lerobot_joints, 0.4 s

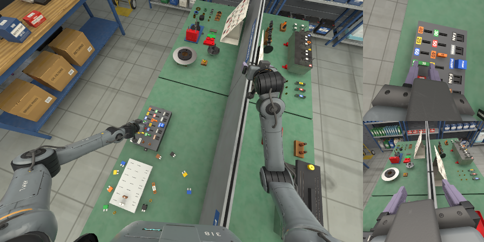R joints 25 21 -11 105 0 -70 20, 684 -315 512, 85 -19 -49, -16 -98 9, 94. L joints 42 48 -92 79 -6 -21 82, 527 293 98, 57 -15 -81, -27 -96 0, 28. Torso joints 717. Base. Camera 216 3 974, 36 2 -93, 6 -100 0
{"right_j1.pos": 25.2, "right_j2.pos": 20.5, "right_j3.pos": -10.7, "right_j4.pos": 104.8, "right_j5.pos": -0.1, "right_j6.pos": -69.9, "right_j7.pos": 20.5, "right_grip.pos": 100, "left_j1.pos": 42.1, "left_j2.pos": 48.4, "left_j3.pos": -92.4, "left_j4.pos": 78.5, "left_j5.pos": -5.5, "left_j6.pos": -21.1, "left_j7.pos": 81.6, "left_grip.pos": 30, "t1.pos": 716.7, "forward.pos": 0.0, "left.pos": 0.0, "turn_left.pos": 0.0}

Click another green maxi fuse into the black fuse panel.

{"right_j1.pos": 25.2, "right_j2.pos": 20.5, "right_j3.pos": -10.7, "right_j4.pos": 104.8, "right_j5.pos": -0.1, "right_j6.pos": -69.8, "right_j7.pos": 20.5, "right_grip.pos": 100, "left_j1.pos": 41.4, "left_j2.pos": 47.1, "left_j3.pos": -92.4, "left_j4.pos": 76.6, "left_j5.pos": -4.7, "left_j6.pos": -20.4, "left_j7.pos": 81.3, "left_grip.pos": 0, "t1.pos": 716.8, "forward.pos": -0.1, "left.pos": 0.1, "turn_left.pos": 0.0}
